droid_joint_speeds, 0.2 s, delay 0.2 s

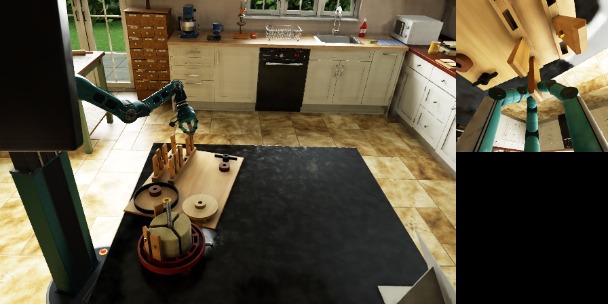R joints -53 40 69 -37 -106 -74, 458 404 142, 16 25 -95, -52 84 13, 6, tips 0 -7 148, 16 9 153, -7 4 149. Torso joints 842. Base. Camera 977 -1010 952, -19 83 -53, 97 24 2

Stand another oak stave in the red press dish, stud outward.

[-0.01, 0.05, 0.11, -0.04, -0.13, -0.10, 0.85, -0.005, 0.013, -0.013, 0.005, 0.000, 0.001, -0.003, -0.021, -0.016, 0.000, 0.000, 0.000, 0.00]
